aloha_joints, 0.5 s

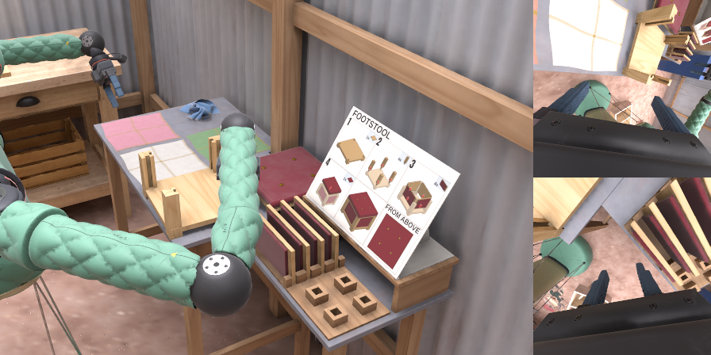R joints 92 57 -83 119 95 -97 4, 662 -246 206, 0 0 -100, 86 -51 0, 49. L joints 84 94 -76 124 -54 70 -152, 550 437 251, 13 -64 -76, -1 -77 64, 110. Torso joints 590. Base. Camera 70 -1431 1103, 42 74 -53, 87 -49 1
[1.474, 1.643, -1.323, 2.163, -0.940, 1.220, -2.645, 1.00, 1.599, 0.987, -1.444, 2.084, 1.657, -1.691, 0.063, 0.44, 0.590, 0.000, 0.000, 0.000]

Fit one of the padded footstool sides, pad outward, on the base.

[1.471, 1.645, -1.326, 2.163, -0.941, 1.217, -2.649, 1.00, 1.585, 1.008, -1.438, 1.980, 1.632, -1.701, -0.404, 0.41, 0.593, 0.000, 0.000, 0.000]
